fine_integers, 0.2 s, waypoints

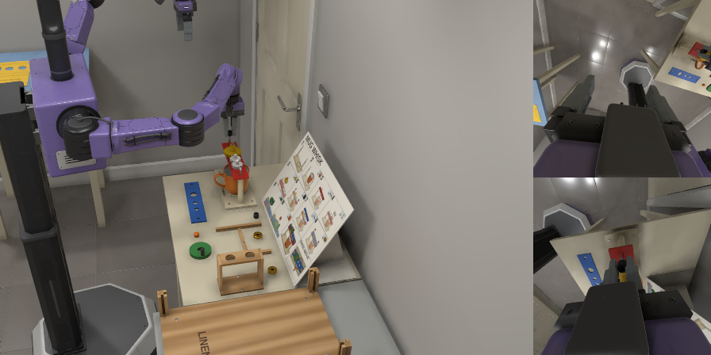R 567 -8 179, 0 0 -100, 99 -12 0, 16. L 499 309 433, 0 0 -100, 0 -100 0, 94. Base. Camera 35 -1701 1227, 30 76 -57, 93 -35 3
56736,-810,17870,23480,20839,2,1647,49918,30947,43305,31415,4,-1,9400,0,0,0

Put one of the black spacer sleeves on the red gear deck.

56746,-649,17238,23493,20836,7,614,49925,30911,43312,31420,3,-1,9400,-15,0,-5
